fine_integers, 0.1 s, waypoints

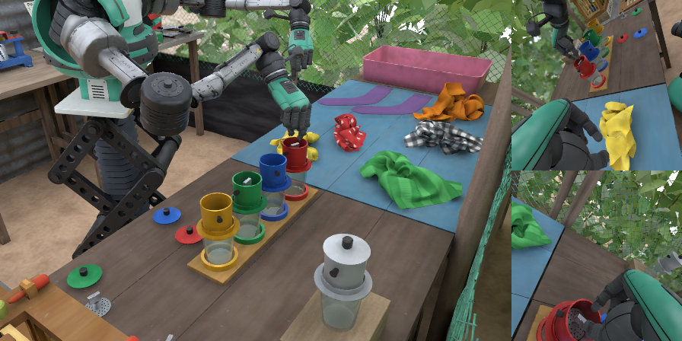R 505 -175 190, 0 -1 -100, 68 -73 0, 6, tips 16 32 125, 15 62 126, 6 43 69, -10 41 61, -21 39 56. L 507 196 221, 0 0 -100, 0 100 0, 5, tips 15 -32 124, 15 -61 125, 6 -44 74, -10 -40 66, -21 -39 60. Base. Camera 470 -1146 649, -6 86 -51, 100 6 -1
50538,-17489,19035,29167,11551,-50,567,1587,3213,12463,1534,6210,12609,640,4350,6901,-1020,4120,6115,-2140,3919,5580,50720,19619,22074,-4,-31408,27,491,1485,-3242,12447,1543,-6117,12540,612,-4350,7381,-1006,-3982,6614,-2147,-3927,5956,0,0,0

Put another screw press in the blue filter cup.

50510,-17580,19052,29166,11544,-50,530,1571,3228,12461,1496,6222,12609,639,4333,7094,-1022,3912,6381,-2140,3921,5756,50722,19647,22063,-84,-31404,11,513,1501,-3251,12449,1508,-6185,12529,606,-4355,7396,-1010,-3974,6614,-2111,-3908,5974,-24,21,7
